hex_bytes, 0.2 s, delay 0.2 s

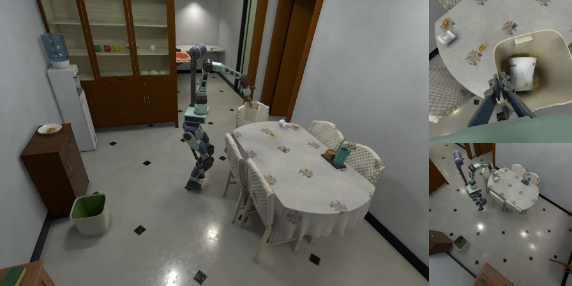R 418 901 2075, 41 91 -12, -17 -6 -98, 3. Base. Camera 2031, 3 55 83, 100 -6 0

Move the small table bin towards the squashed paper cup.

800800800800800800FF98728707AE
